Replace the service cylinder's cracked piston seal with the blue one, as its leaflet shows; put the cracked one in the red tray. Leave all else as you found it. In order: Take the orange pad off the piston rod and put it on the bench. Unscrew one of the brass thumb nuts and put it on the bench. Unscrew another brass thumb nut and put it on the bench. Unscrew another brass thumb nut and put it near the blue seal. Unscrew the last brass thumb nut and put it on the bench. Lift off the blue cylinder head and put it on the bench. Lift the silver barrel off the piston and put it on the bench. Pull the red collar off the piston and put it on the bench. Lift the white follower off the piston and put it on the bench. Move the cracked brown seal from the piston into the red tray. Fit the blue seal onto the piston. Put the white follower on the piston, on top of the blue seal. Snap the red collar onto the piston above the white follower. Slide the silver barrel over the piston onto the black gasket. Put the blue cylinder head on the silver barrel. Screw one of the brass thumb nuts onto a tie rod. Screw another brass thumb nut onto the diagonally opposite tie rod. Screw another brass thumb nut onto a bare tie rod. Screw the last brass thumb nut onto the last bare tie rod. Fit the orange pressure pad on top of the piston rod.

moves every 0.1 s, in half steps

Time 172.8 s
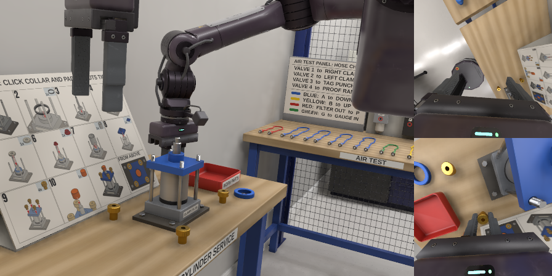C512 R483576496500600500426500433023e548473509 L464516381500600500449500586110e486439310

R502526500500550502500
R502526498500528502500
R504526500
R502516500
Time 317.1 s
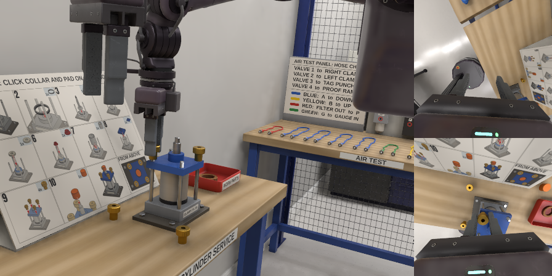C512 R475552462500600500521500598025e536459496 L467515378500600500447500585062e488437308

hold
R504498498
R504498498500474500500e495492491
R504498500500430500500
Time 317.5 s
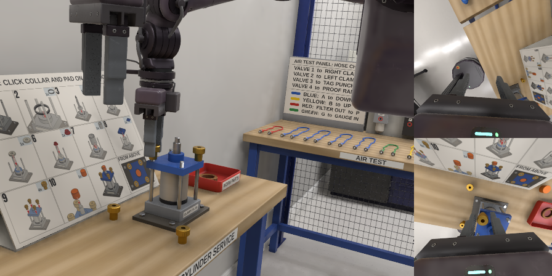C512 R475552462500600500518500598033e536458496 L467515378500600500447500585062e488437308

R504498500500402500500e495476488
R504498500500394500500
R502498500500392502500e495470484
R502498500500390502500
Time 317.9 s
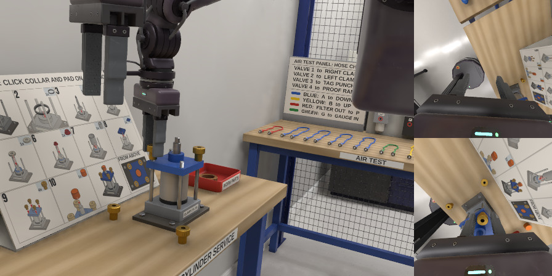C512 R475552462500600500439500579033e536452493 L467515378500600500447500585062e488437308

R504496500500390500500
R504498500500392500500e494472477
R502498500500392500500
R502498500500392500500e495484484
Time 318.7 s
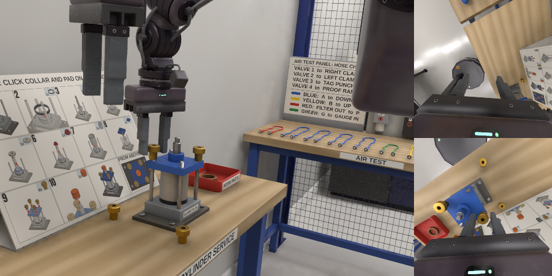C512 R475552462500600500427500431033e535444489 L467515378500600500447500585062e488437308

R504498500500392500500e497498494
R502498500500392500500e497500494
R502498500500392500500e496506498
R502498500500392500500e496506498
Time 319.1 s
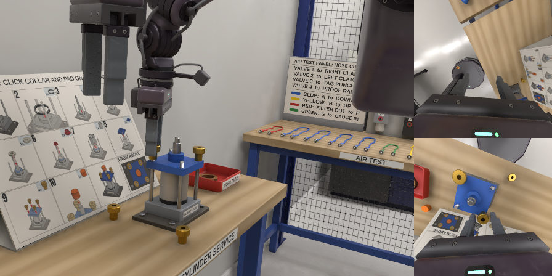C512 R475552462500600500492500400033e535444488 L467515378500600500447500585062e488437308

R502498502500392500500e496504498
R504498502500390500500e498502498
R504498500500390500500e498506500
R504498500500392500500
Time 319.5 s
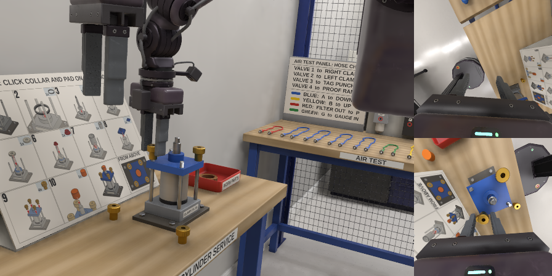C512 R475552462500600500576500435033e535444489 L467515378500600500447500585062e488437308

R502498500500392500500e497498494
R502498500500392500500e498508502
R504500500500400500500
R504498502500412500500
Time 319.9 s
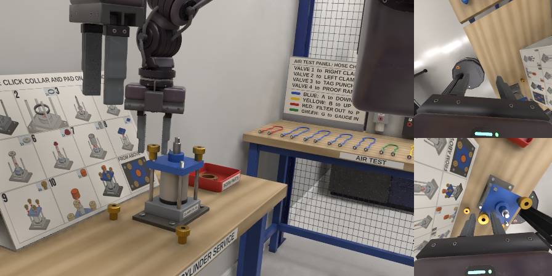C512 R475552462500600500600500510033e535443488 L467515378500600500447500585062e488437308

R502498500500436500500
R502498498500470500500
hold
hold
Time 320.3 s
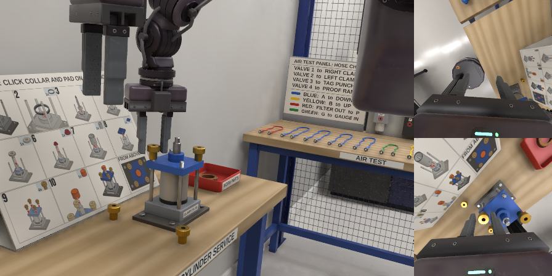C512 R474552462500600500592500538033e535441486 L467515378500600500447500585062e488437308

hold
hold
R504498500500502500467
hold
hold
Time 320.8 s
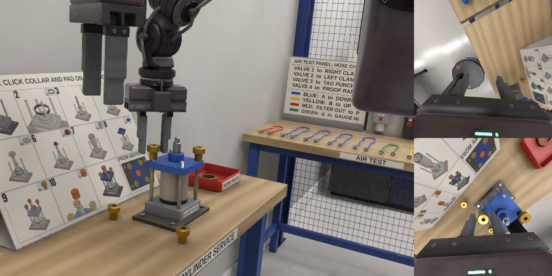C512 R475552462500600500593500537032e535441486 L467515378500600500447500585062e488437308

hold
hold
hold
R502500502498506500500
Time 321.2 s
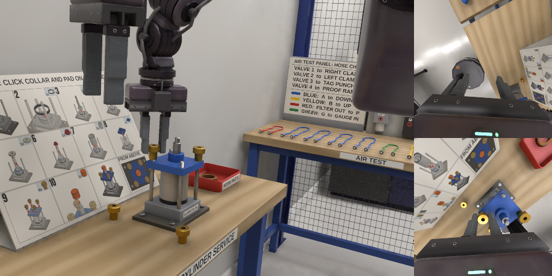C512 R475552462500600501593500537023e535441486 L467515378500600500447500585062e488437308

R502500502498546500500
R502500502500588502500
R502500502500604502500
R502500500500608500500
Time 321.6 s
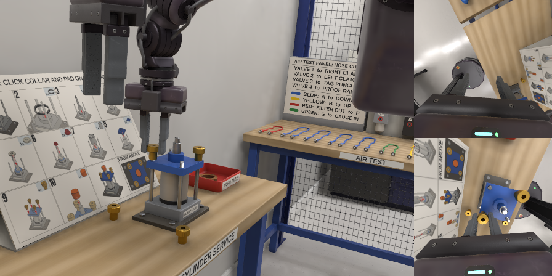C512 R475552462500600500596500473023e535445490 L467515378500600500447500585062e488437308

R502500500500610500500
R502500500500608502500
R502500502500608502500
R502500502500608500500
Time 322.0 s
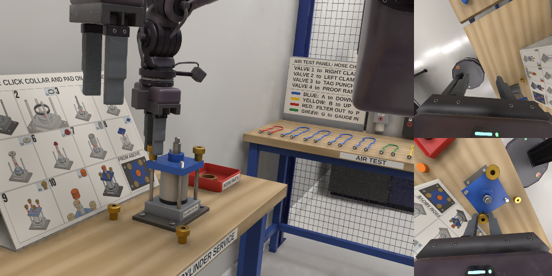C512 R475552462500600500545500411023e536452494 L467515378500600500447500585062e488437308

R502500502500608500500
R502500502500610500500e498524504
R502500502500610500500e496510498
R502500502500608500500e496504496
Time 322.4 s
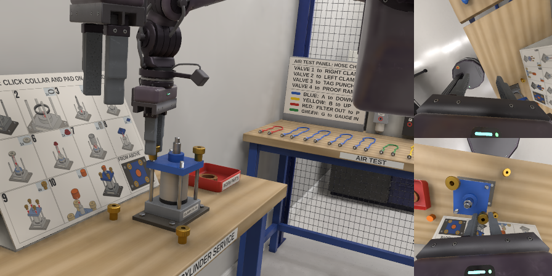C512 R475552462500600500464500407023e536457495 L467515378500600500447500585062e488437308

R502500502500608500500e496502496
R502500502500608500500e496502496
R502500502500608500500e496502496
R502500502500608500500e495500493
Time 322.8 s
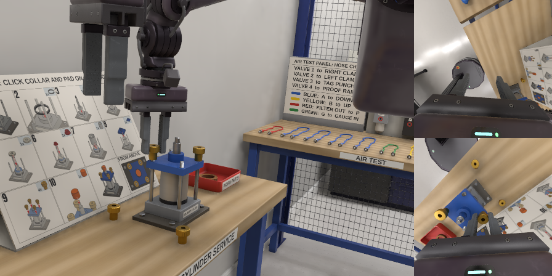C512 R475552462500600500407500464023e536457496 L467515378500600500447500585062e488437308

R502500502500610500500
R502500502500610500500e496504496
R502500502500608500500e497496494
R502500502500608500500e495500493
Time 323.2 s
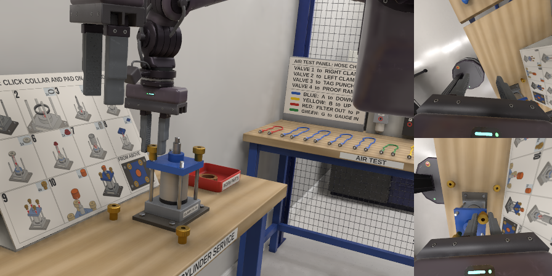C512 R475552462500600500411500545023e536457496 L467515378500600500447500585062e488437308

R502500502500608500500e495500493
R502500502500608500500e495504493
R502500502500608500500e496504496
R502500502500606500500e496504496
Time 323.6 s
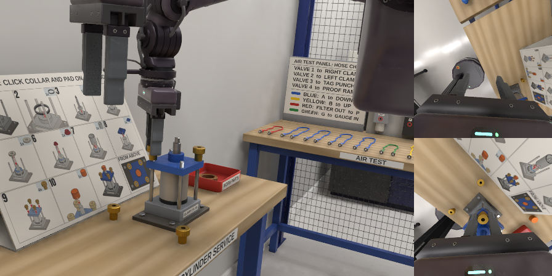C512 R475552462500600500473500596023e536457496 L467515378500600500447500585062e488437308

R502500502500596500500e497494494
R502500502500580500500
R502500502500546500500
hold
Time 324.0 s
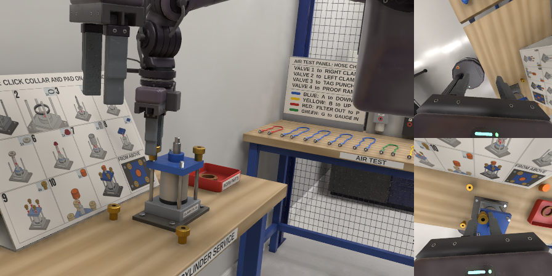C512 R475552462500600500521500598023e536458496 L467515378500600500447500585062e488437308

hold
R502498500500500500500
hold
hold
hold
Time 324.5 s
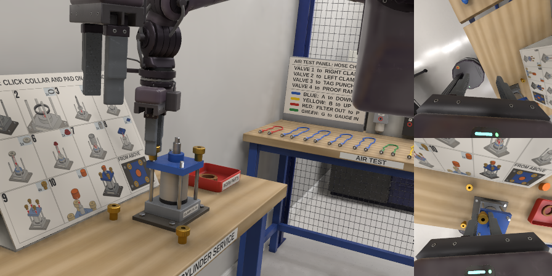C512 R475552462500600500522500598023e536458496 L467515378500600500447500585062e488437308

R504498500500500500500
hold
hold
hold
R502498500500500500510
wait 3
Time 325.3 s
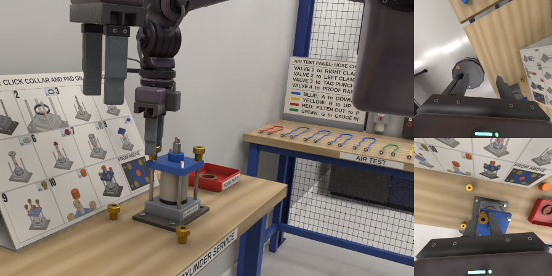C512 R475552462500600500522500598032e536458496 L467515378500600500447500585062e488437308

hold
R504500500500468500500
R504500502500424500500
R504500502500398500500e497478490
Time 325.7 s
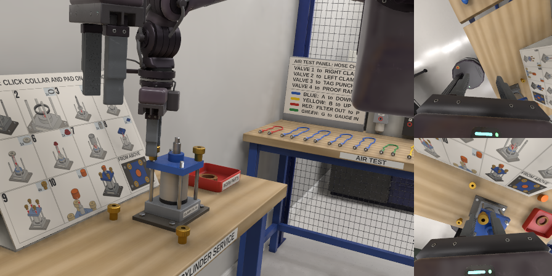C512 R475552462500600500494500600033e536456495 L467515378500600500447500585062e488437308

R504498500500392500500
R504498500500392500500e495470484
R502498500500392500500
R502498500500392500500
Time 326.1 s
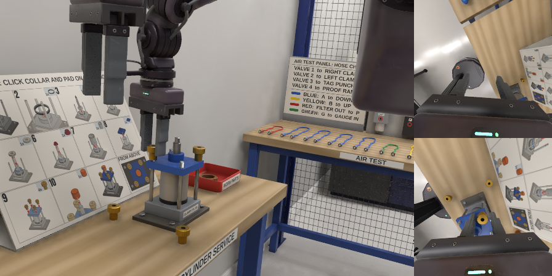C512 R475552462500600500422500563033e535450492 L467515378500600500447500585062e488437308

R504498500500392500500e496472480
R504498502500392500500
R502498502500392500500e497484486
R504498500500392500500e499496494
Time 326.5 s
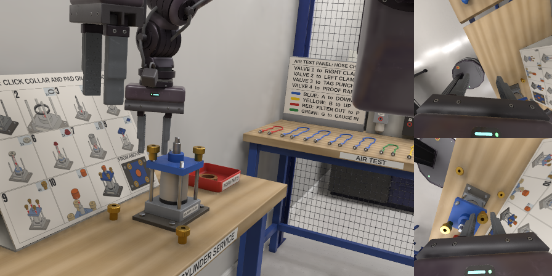C512 R475552462500600500401500485033e535444489 L467515378500600500447500585062e488437308

R504498500500392500500e498502498
R502498502500392500500e498504498
R502498502500392500500e498506500
R504498500500392500500e498504500
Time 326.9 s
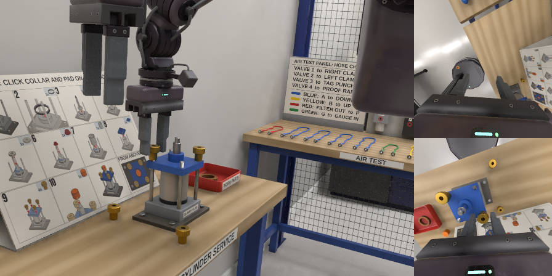C512 R475552462500600500445501417033e535444489 L467515378500600500447500585062e488437308

R504498500498392500500e498498496
R504500500498390500500e498498496
R502498500500390502500e496504498
R502498500500392502500e496504498
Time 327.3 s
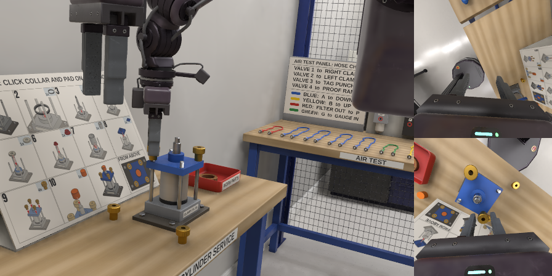C512 R475552462500600500525500403033e535444489 L467515378500600500447500585062e488437308

R504500500500392500500e496504496
R504498500500392500500e496506498
R502498500500392500500e496506498
R502498502500392500500e496502496
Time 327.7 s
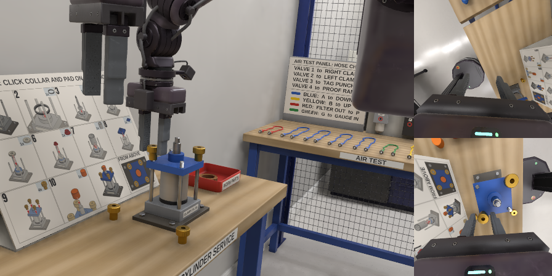C512 R475552462500600500583500444033e535444489 L467515378500600500447500585062e488437308

R504498502500392500500e496502496
R504498500500400500500
R504500500500412500500
R502498500500440500500
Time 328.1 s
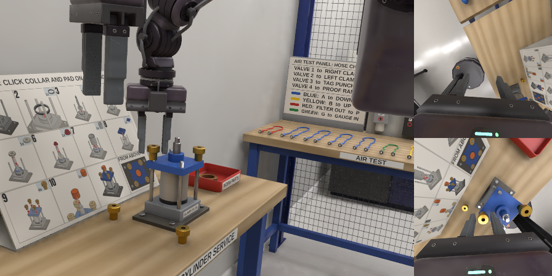C512 R475552462500600500596500527033e535442487 L467515378500600500447500585062e488437308

R502498500500474500500
hold
hold
hold
hold
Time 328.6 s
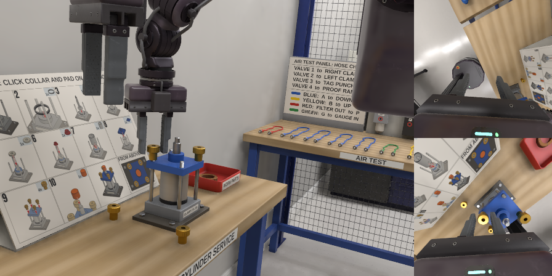C512 R475552462500600500592499538033e535441486 L467515378500600500447500585062e488437308

R504498500500500502467
hold
hold
R502498500
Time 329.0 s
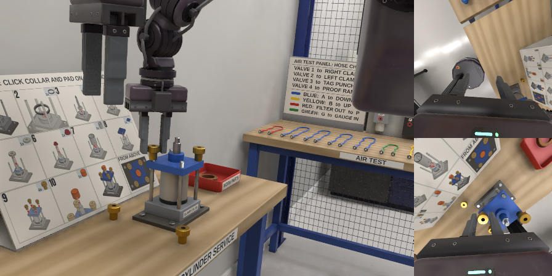C512 R475552462500600500592500538024e535441486 L467515378500600500447500585062e488437308

hold
hold
R502498500500512500500
R502498500500552500500
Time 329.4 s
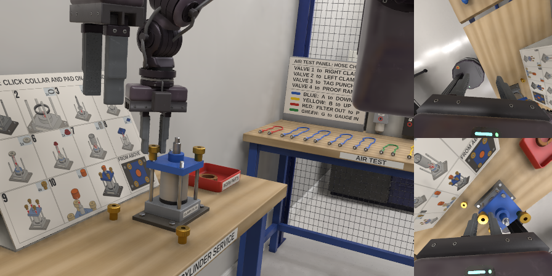C512 R475552462500600500594500535024e535441486 L467515378500600500447500585062e488437308

R502498500498590500500
R502498500498606500500
R502498500500608500500
R502498500500608500500
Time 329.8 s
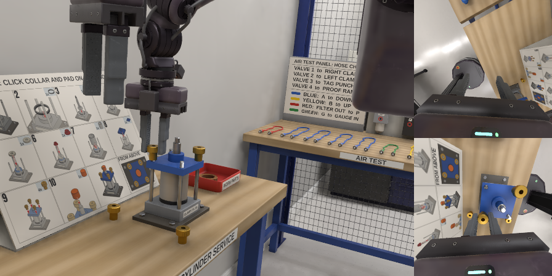C512 R475552462500600500592500461024e535447491 L467515378500600500447500585062e488437308

R502498500500610500500
R500498500500610500500
R500498500500608502500
R500498500500608502500
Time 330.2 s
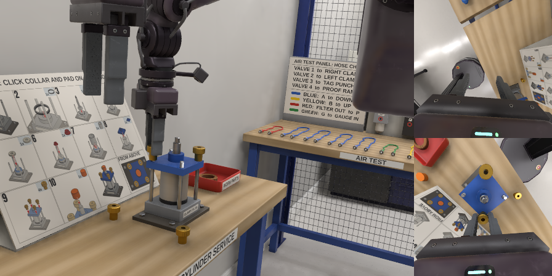C512 R475552462500600500533500406024e536454494 L467515378500600500447500585062e488437308

R500498502500608502500
R500498502500608502500e498508500
R500498502500608502500e497494494
R500498502500610500500e498502498
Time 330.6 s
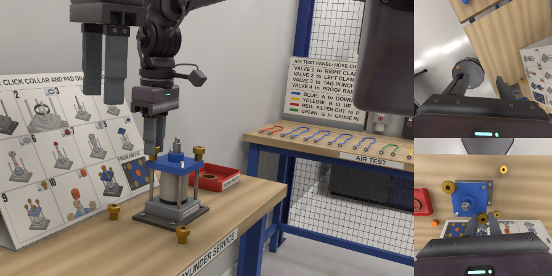C512 R475552462500600500453500412024e536457495 L467515378500600500447500585062e488437308

R500498502500610500500e496502496
R500498502500608502500e498500498
R500498502502608502500e496502496
R502498502502608500500e496504496
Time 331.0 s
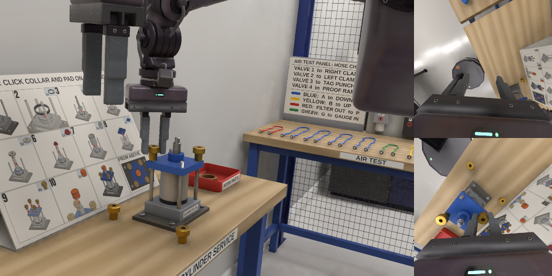C512 R475552462500600500403500476024e536457495 L467515378500600500447500585062e488437308

R502498502500608500500e496500496
R502498502500608500500e496500496
R502498502500608500500e497496494
R502498502500610500500e496504496
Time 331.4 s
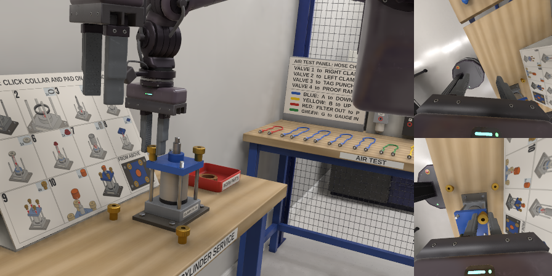C512 R475552462500600500417500556023e536457495 L467515378500600500447500585062e488437308

R502498502500610500500e496502496
R502498502500608500500e496500496
R502498502500604500500e496502496
R502498502500594500500e498502498
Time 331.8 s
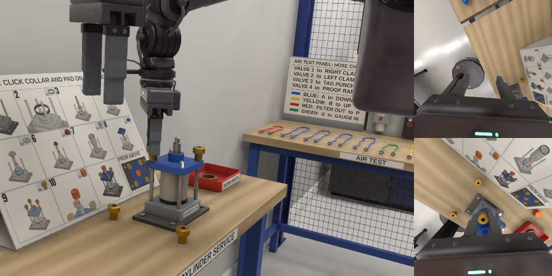C512 R475552462500600500485500599023e536457495 L467515378500600500447500585062e488437308

R502498502500576500500e496500496
R502498502500544500500
hold
hold
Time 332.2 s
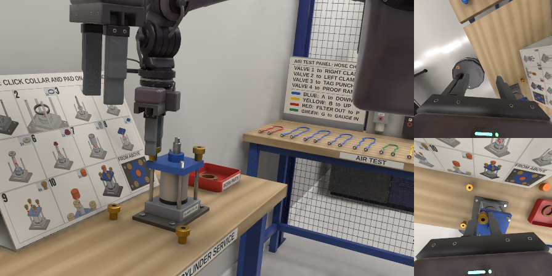C512 R475552462500600500521500598023e536458495 L467515378500600500447500585062e488437308

R502498502500498500510
hold
hold
hold
hold
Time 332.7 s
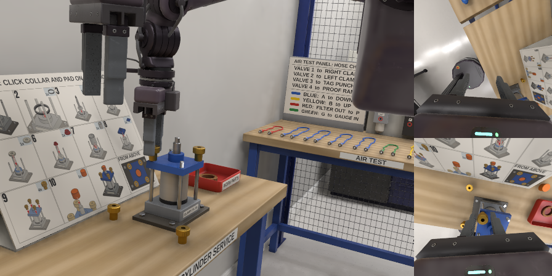C512 R474552462500600500521500598033e536457495 L467515378500600500447500585062e488437308

R504500500500470500500
R504500498500426502500e497480490
R504498498500400502500
R504496500500392500500
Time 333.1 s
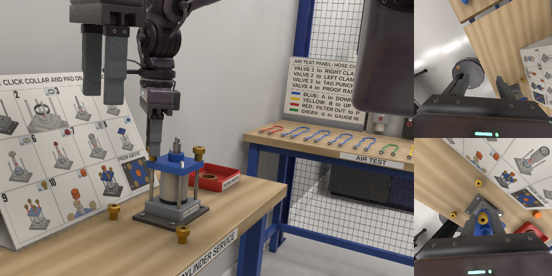C512 R474552462500600500464500593033e536454494 L467515378500600500447500585062e488437308

R504498502500392500500e496468482
R504500500500392500500
R504498500500390500500
R504498500500392500500
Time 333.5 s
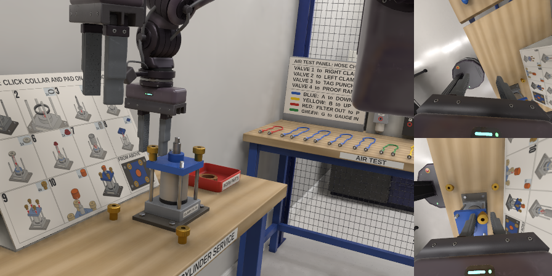C512 R475552462500600500407500536033e535447491 L467515378500600500447500585062e488437308

R504498502500392500500
R502498500500392502500e497488488
R502498500500392502500e498498496
R504498502500392500500e498506500
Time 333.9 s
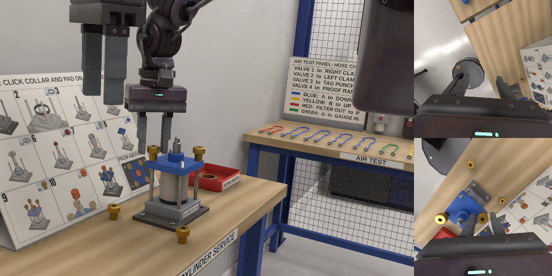C512 R475552462500600500411500455033e535444488 L467515378500600500447500585062e488437308

R504498502500392500500e496508500
R502498500500390500500e496504498
R502498500500392502500e496502496
R504500500500392500500e498506500
